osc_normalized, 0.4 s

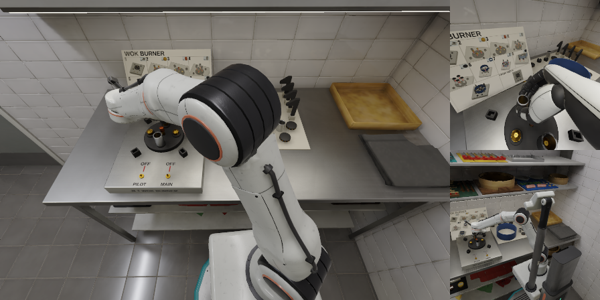R 656 354 145, 41 28 -87, 56 -83 0, 28, tips 22 41 176, 34 91 178, 9 91 178, -15 61 80, -31 60 72. Base. Camera 16 151 711, 60 -6 -80, -10 -100 0

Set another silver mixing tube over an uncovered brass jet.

[0.000, 0.000, -0.088, 0.000, 0.000, 0.000, 0.80, 0.000, 0.000, 0.000, 0.000, 0.000, 0.000, 0.000, 0.000, 0.000, 0.000, 0.000, 0.000, 0.000, 0.000, 0.000, 0.000, 0.000, 0.000]
